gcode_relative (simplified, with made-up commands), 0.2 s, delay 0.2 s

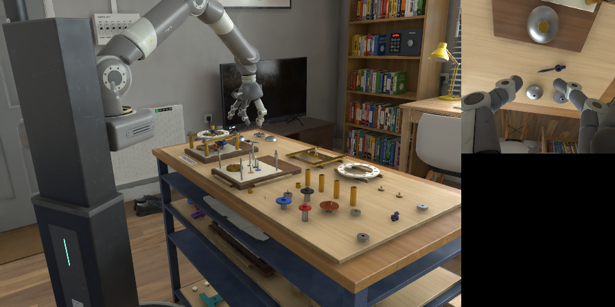R 721 -150 118, 7 -4 -100, 40 92 0, 51, tips 0 -38 176, 30 124 157, 0 36 178, -30 125 157. Base. Camera -692 -811 461, 84 46 -30, 47 -88 -5

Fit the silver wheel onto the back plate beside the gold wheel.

G91 G1 X38.1 Y9.9 Z-9.8 A0.0 B-0.6 C4.2 S50.4
